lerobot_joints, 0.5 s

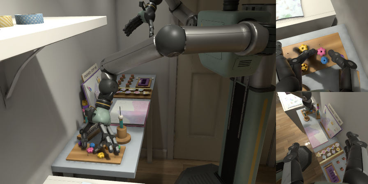R joints 15 103 32 142 -62 27 -153, 414 -235 372, 53 43 -73, 71 -69 11, 126, tips 0 -75 145, 23 74 147, 0 74 147, -23 74 147. L joints 96 8 -123 66 -74 -17 -71, 706 205 29, 39 45 -81, 75 -66 -1, 34, tips 0 26 145, 23 -102 129, 0 -25 146, -23 -102 129. Torso joints 674. Camera 677 929 519, -20 -91 -37, -98 22 -2
{"right_j1.pos": 14.7, "right_j2.pos": 102.6, "right_j3.pos": 31.5, "right_j4.pos": 142.4, "right_j5.pos": -62.3, "right_j6.pos": 26.6, "right_j7.pos": -152.6, "right_grip.pos": 100, "right_thumb_x.pos": 0.0, "right_thumb_y.pos": -75.3, "right_thumb_z.pos": 145.1, "right_index_x.pos": 23.0, "right_index_y.pos": 73.6, "right_index_z.pos": 146.7, "right_middle_x.pos": 0.0, "right_middle_y.pos": 73.6, "right_middle_z.pos": 146.7, "right_ring_x.pos": -23.0, "right_ring_y.pos": 73.6, "right_ring_z.pos": 146.7, "left_j1.pos": 95.6, "left_j2.pos": 8.1, "left_j3.pos": -122.8, "left_j4.pos": 65.9, "left_j5.pos": -74.3, "left_j6.pos": -16.8, "left_j7.pos": -70.8, "left_grip.pos": 27, "left_thumb_x.pos": 0.0, "left_thumb_y.pos": 26.4, "left_thumb_z.pos": 144.7, "left_index_x.pos": 23.0, "left_index_y.pos": -102.4, "left_index_z.pos": 128.9, "left_middle_x.pos": 0.0, "left_middle_y.pos": -25.1, "left_middle_z.pos": 146.3, "left_ring_x.pos": -23.0, "left_ring_y.pos": -102.4, "left_ring_z.pos": 128.9, "t1.pos": 673.8}

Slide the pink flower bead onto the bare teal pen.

{"right_j1.pos": 14.6, "right_j2.pos": 102.7, "right_j3.pos": 31.5, "right_j4.pos": 142.4, "right_j5.pos": -62.2, "right_j6.pos": 26.5, "right_j7.pos": -152.6, "right_grip.pos": 100, "right_thumb_x.pos": 0.0, "right_thumb_y.pos": -75.3, "right_thumb_z.pos": 145.1, "right_index_x.pos": 23.0, "right_index_y.pos": 73.6, "right_index_z.pos": 146.8, "right_middle_x.pos": 0.0, "right_middle_y.pos": 73.6, "right_middle_z.pos": 146.8, "right_ring_x.pos": -23.0, "right_ring_y.pos": 73.6, "right_ring_z.pos": 146.8, "left_j1.pos": 95.1, "left_j2.pos": 8.1, "left_j3.pos": -123.0, "left_j4.pos": 65.6, "left_j5.pos": -73.9, "left_j6.pos": -17.0, "left_j7.pos": -70.9, "left_grip.pos": 22, "left_thumb_x.pos": 0.0, "left_thumb_y.pos": 22.8, "left_thumb_z.pos": 144.6, "left_index_x.pos": 23.0, "left_index_y.pos": -102.2, "left_index_z.pos": 129.1, "left_middle_x.pos": 0.0, "left_middle_y.pos": -21.6, "left_middle_z.pos": 146.3, "left_ring_x.pos": -23.0, "left_ring_y.pos": -102.2, "left_ring_z.pos": 129.1, "t1.pos": 673.8}
